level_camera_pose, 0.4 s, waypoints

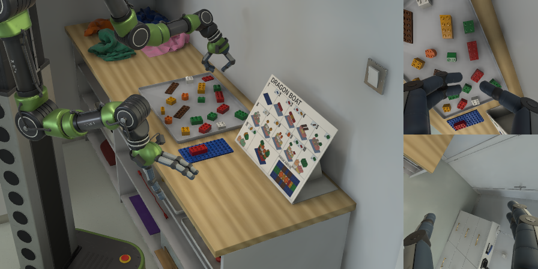R -72 1032 1282, 68 66 -31, 60 -75 -27, 126, tips 0 -75 146, 12 74 147, -12 74 147. L 68 1186 2224, 0 100 0, 99 0 -15, 27, tips 0 23 129, 12 -21 131, -12 -21 131. Base. Camera 2106, 0 56 83, 100 0 0
R482758571568566469560425473126t500500500i500500500m500500500 L517797806500600500599500485027t500500500i500500500m500500500 B500500500

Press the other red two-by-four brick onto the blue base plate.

L519794816500600500599500511027i500499500m500499500
